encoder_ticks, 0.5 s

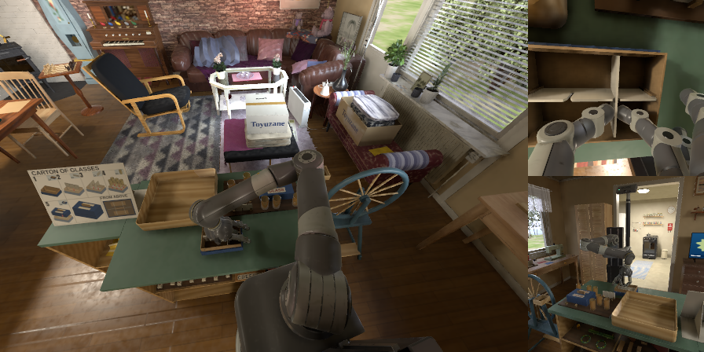R joints 29 89 75 127 112 -105 51, 427 185 62, 6 -15 -99, -17 -97 14, 1, tips 0 -15 175, 30 94 176, 0 10 178, -30 95 176. Torso joints 866. Base. Camera 31 133 914, 63 -20 -75, -29 -96 0
2379,3057,2899,3489,3326,858,2631,1,0,-15,175,30,94,176,0,10,178,-30,95,176,866,0,0,2048

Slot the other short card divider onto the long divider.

2379,3056,2900,3489,3327,858,2631,13,0,-20,175,30,116,164,0,17,178,-30,117,164,866,0,0,2048
